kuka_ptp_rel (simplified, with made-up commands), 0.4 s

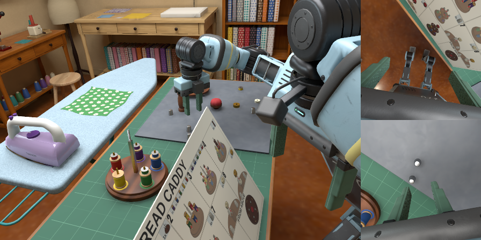R joints -31 79 84 122 96 -111 -81, 321 -507 113, 1 0 -100, -98 -22 -1, 38. L joints 143 18 -64 102 -59 114 -83, 362 53 299, 0 0 -100, 0 -100 0, 110. Torso joints 357. Base. Camera 618 301 592, -25 -82 -52, -94 33 -7

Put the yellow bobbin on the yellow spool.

R: PTP_REL {A1 -12.24, A2 -14.44, A3 12.56, A4 -0.29, A5 -1.29, A6 0.18, A7 -3.20}
L: PTP_REL {A1 0.24, A2 -0.08, A3 0.11, A4 -0.23, A5 0.11, A6 0.16, A7 -0.03}
SET_torso({t1 -1.7})
